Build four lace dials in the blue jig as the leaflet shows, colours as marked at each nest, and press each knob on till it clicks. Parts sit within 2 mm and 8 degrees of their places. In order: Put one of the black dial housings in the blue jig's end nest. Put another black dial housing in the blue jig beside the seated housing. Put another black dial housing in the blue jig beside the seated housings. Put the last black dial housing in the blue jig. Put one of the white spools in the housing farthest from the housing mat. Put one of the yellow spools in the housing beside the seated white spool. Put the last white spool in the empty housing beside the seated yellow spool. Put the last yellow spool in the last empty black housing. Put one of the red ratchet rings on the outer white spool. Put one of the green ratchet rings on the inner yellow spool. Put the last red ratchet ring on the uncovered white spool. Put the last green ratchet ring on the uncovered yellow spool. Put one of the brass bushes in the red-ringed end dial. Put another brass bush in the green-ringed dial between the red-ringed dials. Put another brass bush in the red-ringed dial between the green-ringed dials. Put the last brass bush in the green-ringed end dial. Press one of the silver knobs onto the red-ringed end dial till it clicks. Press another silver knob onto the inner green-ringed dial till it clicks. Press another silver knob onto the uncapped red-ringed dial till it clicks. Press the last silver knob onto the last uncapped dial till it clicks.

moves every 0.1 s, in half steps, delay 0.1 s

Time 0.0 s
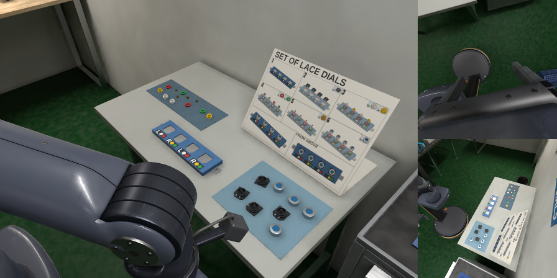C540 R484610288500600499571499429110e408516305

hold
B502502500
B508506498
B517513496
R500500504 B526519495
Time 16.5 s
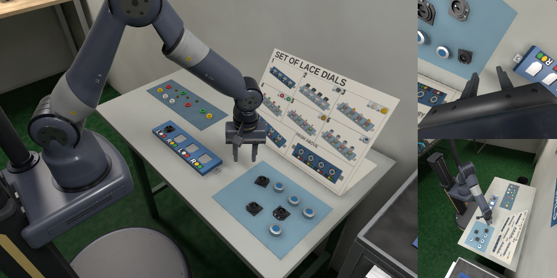C540 R520661410500600501401500514042e463537405

R552524456498564499500
R532526474498542499500
R514522487501522498500
R503512497501508498500
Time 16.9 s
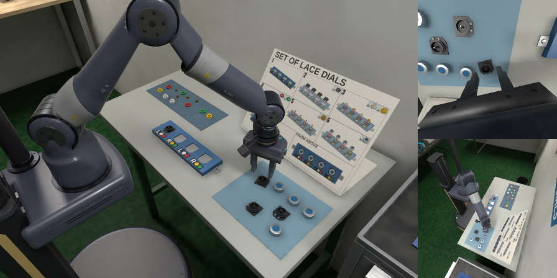C540 R530666401500600501415499553042e471545400

hold
hold
R498498499
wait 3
R498498501
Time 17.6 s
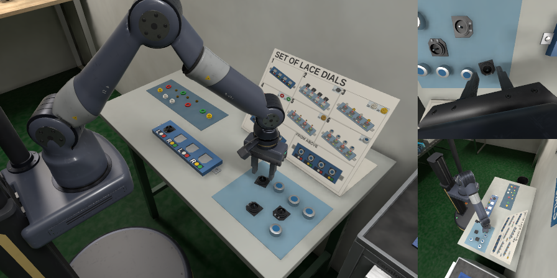C540 R530667401500600501416500554042e472546399

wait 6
R498498499
hold
R498504499
R499516498
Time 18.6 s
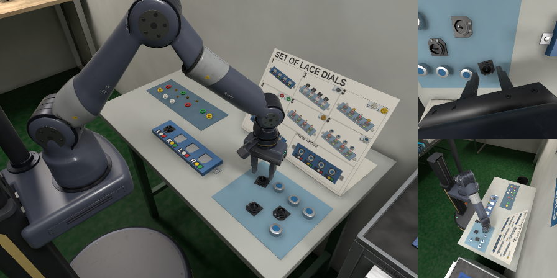C540 R530667401500600501416500554042e472546399

R499524498
R501524498
R500520500
R498514499
